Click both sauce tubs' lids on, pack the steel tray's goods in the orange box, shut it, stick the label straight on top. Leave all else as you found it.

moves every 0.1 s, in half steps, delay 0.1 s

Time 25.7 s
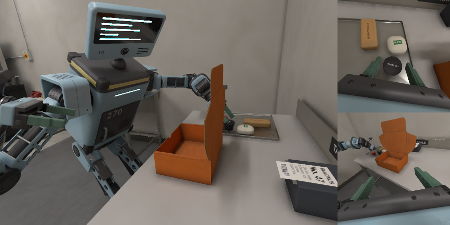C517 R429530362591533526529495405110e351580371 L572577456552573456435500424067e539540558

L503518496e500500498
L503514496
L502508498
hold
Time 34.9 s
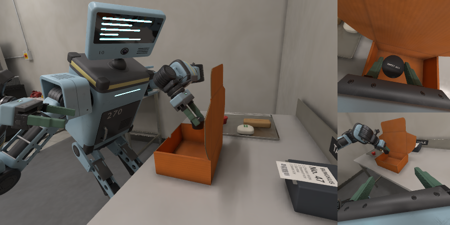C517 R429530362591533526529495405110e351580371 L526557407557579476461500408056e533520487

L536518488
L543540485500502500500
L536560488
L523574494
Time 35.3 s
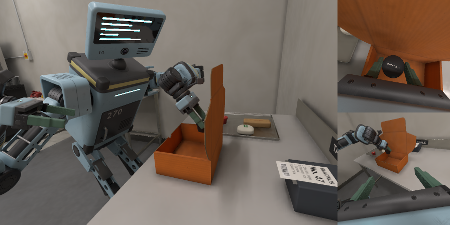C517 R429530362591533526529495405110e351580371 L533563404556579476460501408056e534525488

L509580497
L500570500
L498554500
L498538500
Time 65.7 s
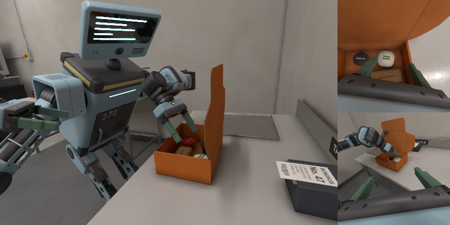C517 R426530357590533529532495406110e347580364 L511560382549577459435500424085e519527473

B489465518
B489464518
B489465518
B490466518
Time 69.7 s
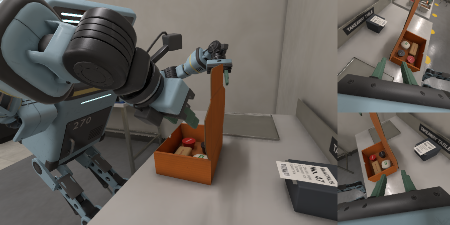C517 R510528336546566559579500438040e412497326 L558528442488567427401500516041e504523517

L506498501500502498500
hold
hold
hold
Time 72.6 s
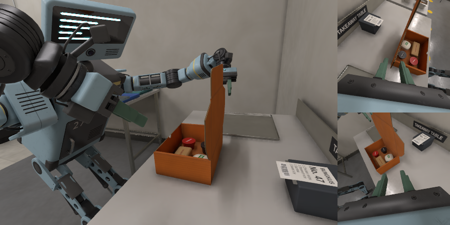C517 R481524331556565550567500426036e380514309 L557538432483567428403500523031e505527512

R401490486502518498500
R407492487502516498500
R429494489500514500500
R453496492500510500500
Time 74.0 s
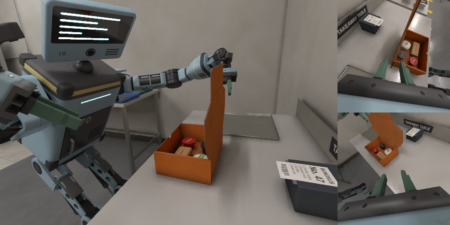C517 R456521327565564541553500415040e351521310 L557538432483567428403500523031e505527512

R495494491500504498500
R496492487500504498500
R496490487500506498500
R496490487500506498500
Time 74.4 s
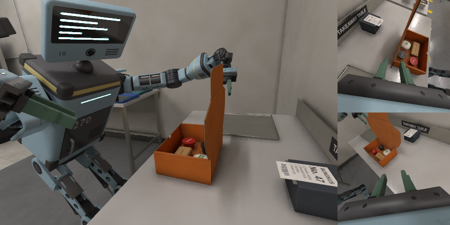C517 R455519325567563539551500414040e350522310 L557538432483567428403500523031e505527512

R494490485500506498500
R493488483503508496500e487494504 Le502500500
R493486481503508496500
R491482480503508496500
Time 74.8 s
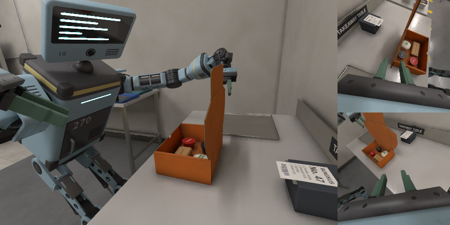C517 R453516321571561536545499411040e347521311 L557538432483567428403500523031e505527512

R491486478503508496500
R491486478503510494500
R490484476503510494500
R490484476503510494500
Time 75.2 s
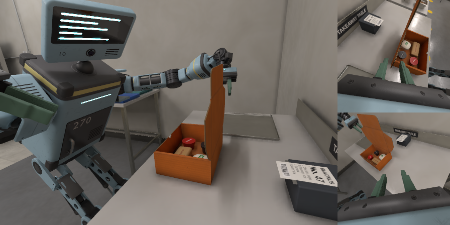C517 R451514317575558532540500408040e346522311 L557538432483567428403500523031e505527512

R490484476505510495500
R489484478505510495500
R489484478505510493500
R488484476505510493500
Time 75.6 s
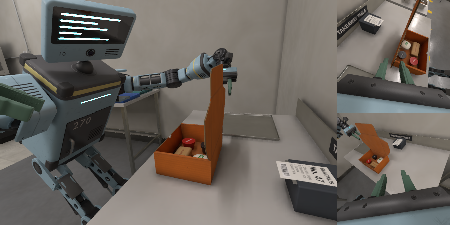C517 R449510312579554529533501406040e343524312 L557538432483567428403500523031e505527512

R488484476507508493500
R491484478507508493500
R493484479507508491500
R493486479507508491500e491510503
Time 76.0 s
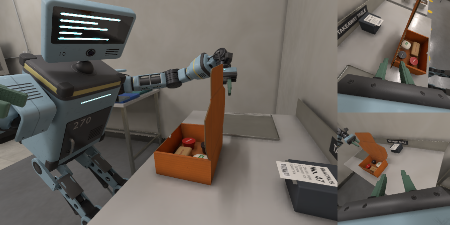C517 R447507307584548526527504404040e341525312 L557538432483567428403500523031e505527512

R493486481507508491500e491508503
R495486483507506491500e493508503
R497484483509504491500e496506501
R499486484509504493500e517532495 Le500502498
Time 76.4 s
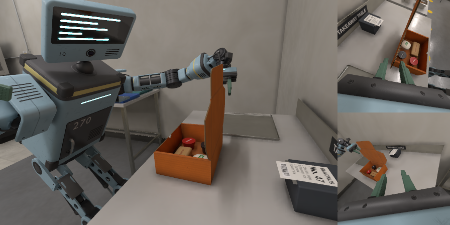C517 R445503303588541524523509403040e339527313 L557538432483567428403500523031e505527512

R502484488509504491500e519534493
R506480489510504489500e528538490
R514480490512504488500e532538489
R521480493514502488500e541538486
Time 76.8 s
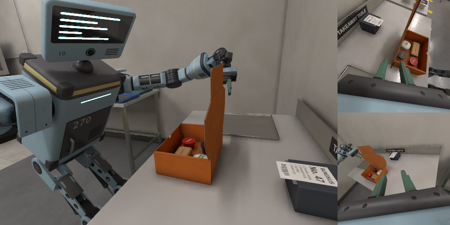C517 R443501300590537523520511403040e339529313 L557538432483567428403500523031e505527512

R527470498514500486500e547534485
R530464503512498486500e549528485
R534462505512498486500e549518485
R533464509510496487500e547516487
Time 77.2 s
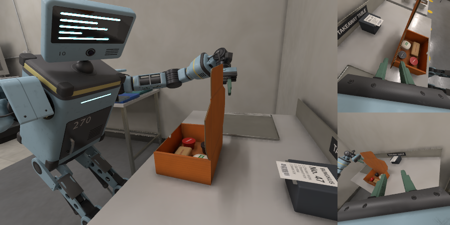C517 R446498298593529524520517404040e345534311 L556538432483567428403500523031e505527512

R531464511508496489500e538506490
R523468510506498491500e530502493
R517472509505498495500e525498494
R517474509503498494500e521496495
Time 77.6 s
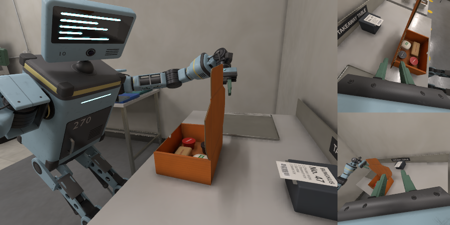C517 R451491300594522528523521405040e352535309 L557538432483567428403500523031e505528512

R518476513503498494500e521494495
R520480515500496498500e523492496
R523486518498494500500e523488496
R527494522496494501500e525492496
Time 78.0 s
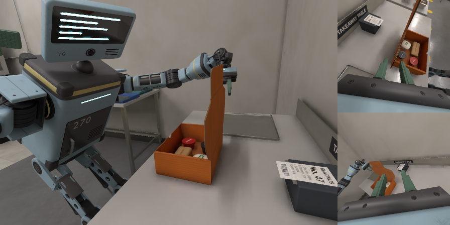C517 R454487303593520530526521406040e356534309 L557538432483567428403500523031e505527512

R530510527493492505500e525490496
R533526534488490510500e527490496
R535538536486488514500e525494498
R533550538483488518500e525494498
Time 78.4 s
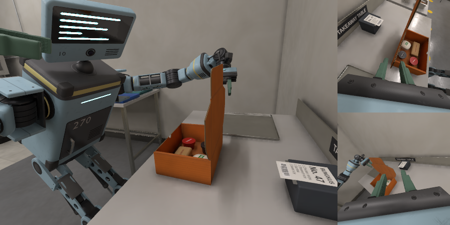C517 R461490309590527534531517406040e361532308 L557538432483567428403500523031e505527512

R531558537481486517500e527496498
R527564535481486517500e520500499
R523564534481486517500e520498499
R517562533481486517500e520498499
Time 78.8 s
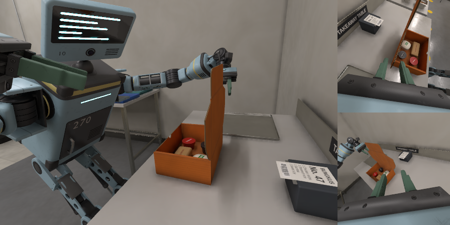C517 R468503316582543538538509408040e366531307 L557538432483567428403500523031e505527512

R513558530483486518500e520494499
R510556526485486516500e514498500
R507548521486486514500e514498500
R503542519488488512500e514498500
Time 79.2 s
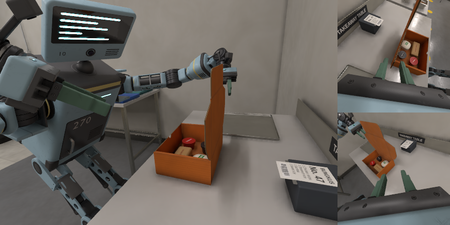C517 R471515322572557540547503412040e370531307 L557538432483567428403500523031e505527512

R503534517491492509500e512498500
R502526512493494507500e504502501
R501520508495494505500e504502501
R499514506497496504500e502500500
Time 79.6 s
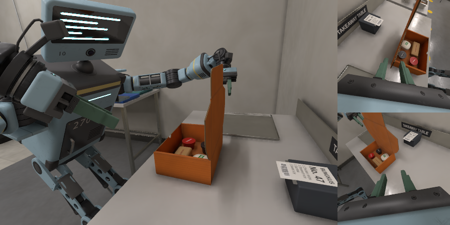C517 R472522325565564540552500415040e372530307 L557538432483567428403500523031e505527512

hold
R500502500
hold
hold
R521500507498494502500
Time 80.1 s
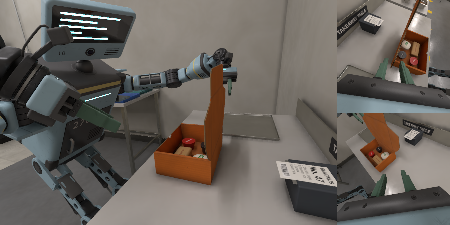C517 R472524326564565540553500415040e373531307 L557538432483567428403500523031e505527512

R544502513498488502500
R572504521500482500500
R591506525500478500500
R603506528498476502500
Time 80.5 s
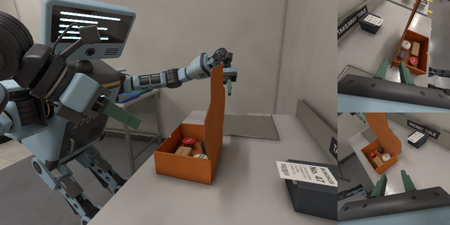C517 R483524329559566547562500421040e383531308 L557538432483567428403500523031e505527512

R603506530498476502500
R599506528498476500500
R595504525498478500500
R578504520498482500500
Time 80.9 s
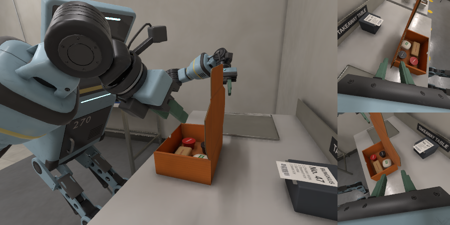C517 R507526335548567557576500436040e415526321 L557538432483567428403500523031e505527512

R554504515498488500500
R528502504498494500500
hold
hold
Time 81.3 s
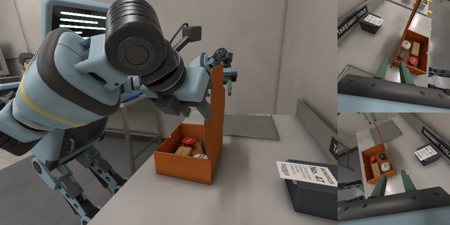C517 R514526338544567559580500441040e424522328 L557538432483567428403500523031e505527512

R500500500
hold
hold
hold
R509516509500496500497
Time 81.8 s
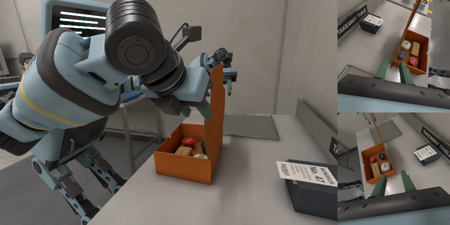C517 R514526338544567559580500440040e424522328 L557538432483567428403500523031e505527512

R521534524500492500489
R529548535 L502502500
R528552539500498500489 L500504498500500502488
R516544539500506500500 L490514486500492502500
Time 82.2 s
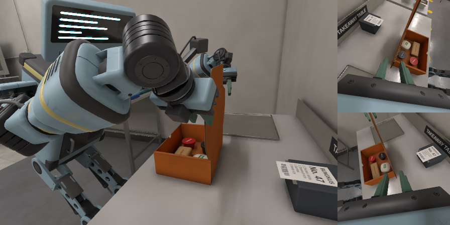C517 R518532342542567561582500443029e427525330 L557538432483567428403500523031e505527512

R505532535502518500483 L481524477500484500469
R492516525502530498500 L476520486500474500500
R482506522500536498500 L474506496500466500500
R484506522500538498500 L474506496498460500500
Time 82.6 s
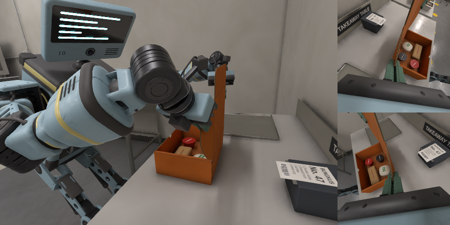C517 R519539348549567556575500434003e422532326 L553541429491567426401500512003e504531518

R486506522502538498500e451504466 L475506494498460500500
R488506524500536498500e460498473 L475504492498462500500
R488508524500536498500e474502484 L477504490500462500500
R490508525500536500500e483500491 L477504490500464500500
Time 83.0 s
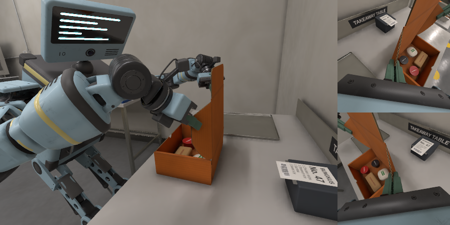C517 R516539352564566539553499415002e411534319 L548541430514566426402501482002e501533531

R490508525498534500500e491492494 L477506490502464500500
R492508525498534500500 L478506488502464500500
R494510525498534502500 L480506489502464500500
R496510526500534502500 L480506487502464502500
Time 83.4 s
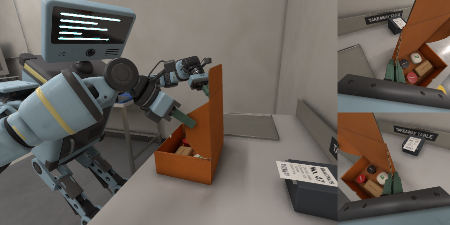C517 R513539356574564518526497403002e408533317 L544542429536565432411502455002e500531535

R496510526500534502500 L480508487502464502500
R496510526500534502500 L482508487502464502500e511488467
R498512524500534502500 L482508485502464502500e512488461
R498512524502534502500 L484508485500464502500e512488451
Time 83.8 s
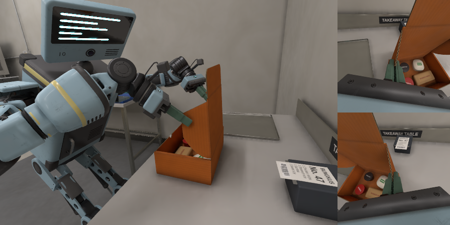C517 R512539360578563497498497400002e412532319 L540542427554563445427502432002e501529531

R500512524501534504500 L484508483499464504500e513490445
R502512525501534504500 L486510484499464504500e513494443
R500512524504534503500 L486510484499464504500e511494441
R498516526504532499500 L484512485495466503500
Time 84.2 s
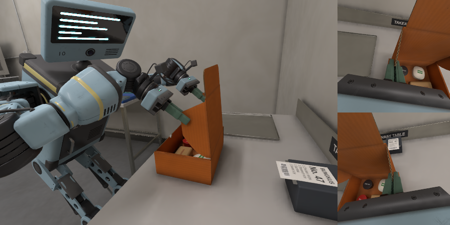C517 R512540364575562476470499405003e421530324 L537543424568562461449501414002e504527521

R492522527503526496500 L477518490494470501500
R476536526501514492500 L467532501493482495500
R464548525498500488500 L462544512492496489500
R460556520494490485500 L463554516492508485500
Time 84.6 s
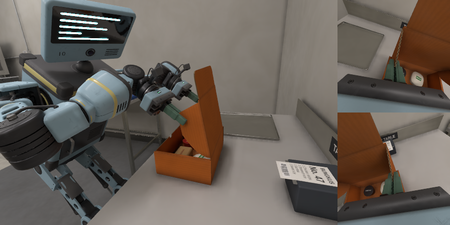C517 R509543368572556460451502413003e426532329 L532545423578557473469498405003e505528512

R467558515492484487500 L467556517495512483500
R474556512491484491500e469528479 L475554514498514486500
R483546507493486495500 L482546511502512490500
R493532505496490499500 L489530504
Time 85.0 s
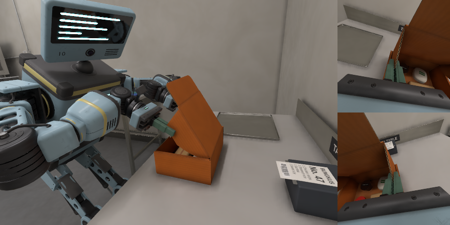C517 R501553371582542461457501410003e419540324 L525556427584542465462498407003e504538520

hold
L498508498
hold
R502500500500500500500
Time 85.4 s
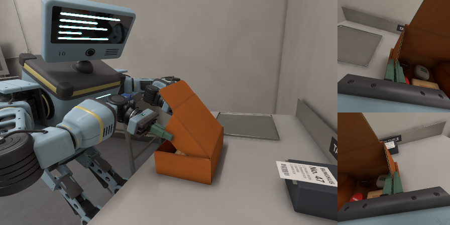C517 R500555371584540462459500409003e418541324 L524558428584540464461499408002e503538520

hold
R502500500
hold
R500500500500500500500
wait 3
R500500500500500500524
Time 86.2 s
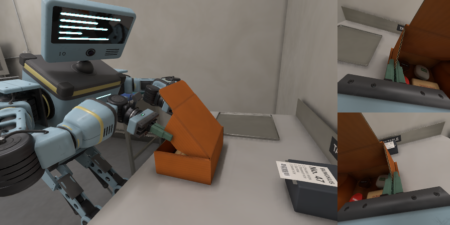C517 R500555371583540462458500409002e419541324 L524558428584541464461499408002e503538520

hold
hold
hold
hold
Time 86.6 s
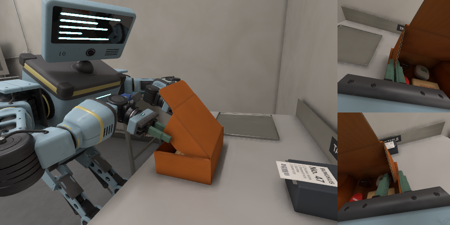C517 R500555371583540462458500409026e419541324 L524558428584541464461499408002e503538520

R491498505502498502500
R478496513501496504500
R459486518501492506500
R443472517502490511496
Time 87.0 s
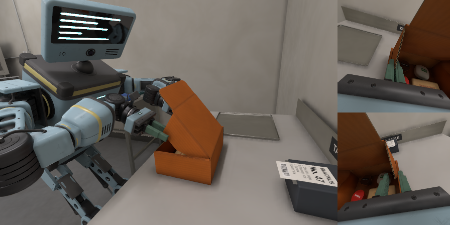C517 R495554373584542465461500408026e418540323 L524558428584541464461499408002e503538520

R442462509504484515500
R451462500503478519500
R460460494505472521497e444456467
R467454493504472523492e446454469
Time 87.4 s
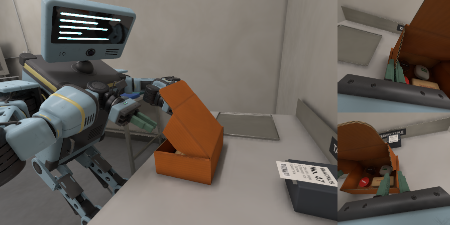C517 R484545374582554479476499403019e409533317 L524558428584541464461499408002e503538520

R477442494503472521500e455456477
R488430496503470519486e467452489
R500416498501470516500
R511406498499470516500 L500506498502502502500
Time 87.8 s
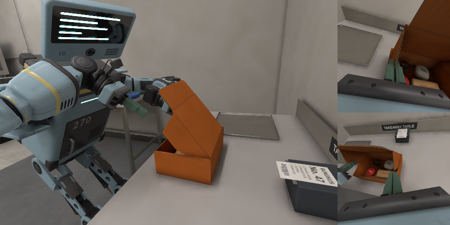C517 R480533374577564496495499400000e402525314 L524558428584541464461499408002e503538520

R520404501500470514500
R529406509500472514500
R545426525500480512500
R564452545498492510500
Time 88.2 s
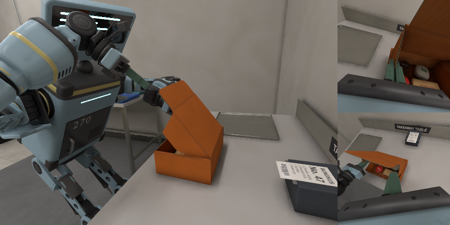C517 R485512375569572511517500401000e406516317 L524558428584541464461499408002e503538521

R576474557499500508500
R579486563497504506500
R579494565497504504500
R578498567498506502500e561470574
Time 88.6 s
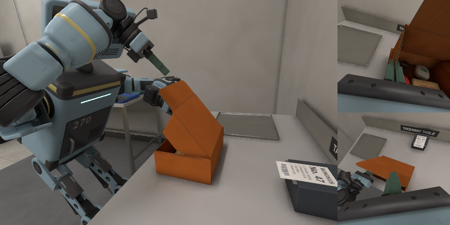C517 R503507389564576511517500402000e426506334 L524558428584541464461499408002e503538520

R570510570500506502500
R555526576500506500500
R540532567500506498500
R527528549500504498500
